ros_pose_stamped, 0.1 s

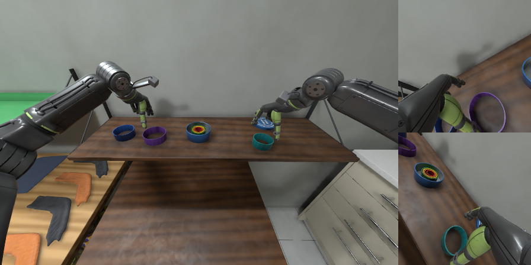R 548 -259 1153, -1 0 -100, 92 38 -1, 96, tips 15 -10 124, 24 104 125, 6 104 125, -10 41 66, -21 39 60. L 614 223 1162, 0 -7 -100, -99 -11 1, 96, tips 15 12 123, 24 -104 125, 7 -106 125, -10 -40 66, -21 -39 59. Base. Head 0 35. Camera 112 0 1444, 82 0 -58, 0 -100 0
right_pose: {position: {x: 0.5482, y: -0.2588, z: 1.1532}, orientation: {x: -0.556, y: -0.831, z: 0.003, w: 0.003}}
right_gripper: {position: 0.0960}
right_thumb: {thumb_x: 0.0147, thumb_y: -0.0101, thumb_z: 0.1236}
right_index: {index_x: 0.0241, index_y: 0.1041, index_z: 0.1249}
right_middle: {middle_x: 0.0063, middle_y: 0.1039, middle_z: 0.1251}
right_ring: {ring_x: -0.0097, ring_y: 0.0405, ring_z: 0.0657}
right_little: {little_x: -0.0213, little_y: 0.0394, little_z: 0.0596}
left_pose: {position: {x: 0.6142, y: 0.2231, z: 1.1618}, orientation: {x: 0.745, y: -0.666, z: 0.024, w: 0.025}}
left_gripper: {position: 0.0960}
left_thumb: {thumb_x: 0.0152, thumb_y: 0.0119, thumb_z: 0.1230}
left_index: {index_x: 0.0237, index_y: -0.1038, index_z: 0.1250}
left_middle: {middle_x: 0.0067, middle_y: -0.1059, middle_z: 0.1253}
left_ring: {ring_x: -0.0097, ring_y: -0.0404, ring_z: 0.0657}
left_little: {little_x: -0.0209, little_y: -0.0392, little_z: 0.0594}
base: {forward: 0.0000, left: 0.0000, turn_left: 0.000}
head: {pan: 0.001, tilt: 0.611}

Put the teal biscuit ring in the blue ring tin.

right_pose: {position: {x: 0.5496, y: -0.2610, z: 1.1494}, orientation: {x: -0.560, y: -0.829, z: 0.003, w: 0.003}}
right_thumb: {thumb_x: 0.0147, thumb_y: -0.0099, thumb_z: 0.1239}
right_index: {index_x: 0.0240, index_y: 0.1041, index_z: 0.1251}
right_middle: {middle_x: 0.0063, middle_y: 0.1041, middle_z: 0.1251}
right_ring: {ring_x: -0.0097, ring_y: 0.0407, ring_z: 0.0657}
right_little: {little_x: -0.0208, little_y: 0.0394, little_z: 0.0591}
left_pose: {position: {x: 0.6139, y: 0.2572, z: 1.1564}, orientation: {x: 0.739, y: -0.673, z: 0.017, w: 0.019}}
left_thumb: {thumb_x: 0.0152, thumb_y: 0.0120, thumb_z: 0.1232}
left_index: {index_x: 0.0239, index_y: -0.1059, index_z: 0.1247}
left_middle: {middle_x: 0.0066, middle_y: -0.1061, middle_z: 0.1253}
left_ring: {ring_x: -0.0098, ring_y: -0.0404, ring_z: 0.0650}
left_little: {little_x: -0.0215, little_y: -0.0393, little_z: 0.0588}
head: {pan: 0.001, tilt: 0.613}
